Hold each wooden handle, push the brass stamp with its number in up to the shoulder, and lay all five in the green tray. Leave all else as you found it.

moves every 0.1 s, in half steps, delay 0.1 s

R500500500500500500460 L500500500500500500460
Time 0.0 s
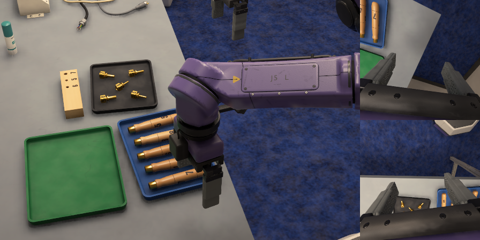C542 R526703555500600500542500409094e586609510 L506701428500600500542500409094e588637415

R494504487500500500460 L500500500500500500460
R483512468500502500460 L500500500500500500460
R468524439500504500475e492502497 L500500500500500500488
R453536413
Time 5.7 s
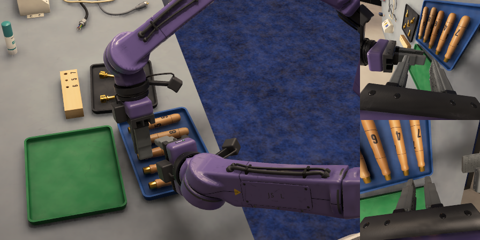C542 R479726471512595471535469411034e542636515 L490712458464549579521587455042e587663390

R521532523536506514500 L513490473
R520534525538506515500 L513492473
R517530522535506513500 L513492473
R514526519527504510500 L512492474
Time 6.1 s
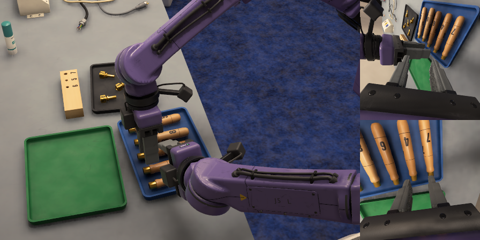C542 R482731474504599490533489406034e548634505 L492711454464549579521587455042e590661386

R509516513517504506500 L509494482
R505508508510502504500
hold
hold
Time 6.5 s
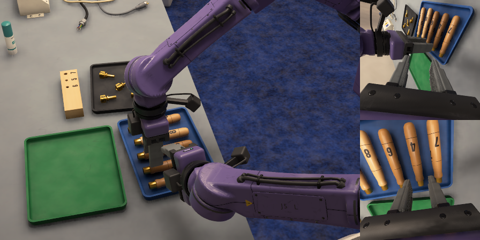C542 R483733476500600499532499405034e550634501 L493710451464549579521587455042e591661384

hold
hold
R502512501
R502524501
R502540501
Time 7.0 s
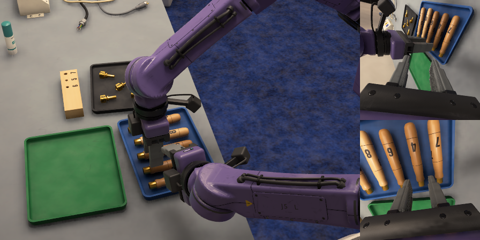C542 R483734476500600500532500405034e550634501 L494710451464549579521587455042e591661384

R500550500
R500552500
R499546502
R499530502
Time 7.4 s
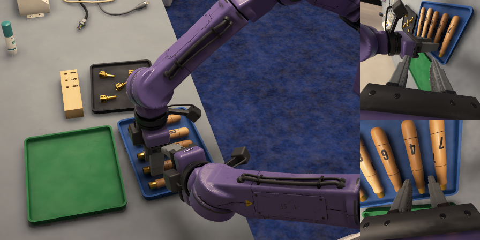C542 R483741476500600500532500405034e548638500 L493710451464549579521587455042e591661384

hold
hold
hold
hold
R502500501500500500466
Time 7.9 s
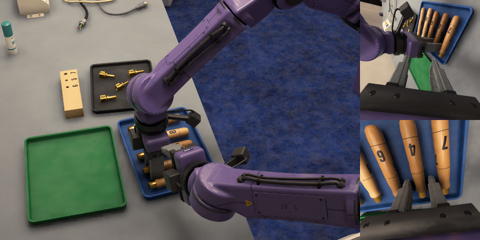C542 R483744476500600500532500405034e547640500 L493710451464549579521587455042e591661384

hold
hold
hold
R501490498
R499474497
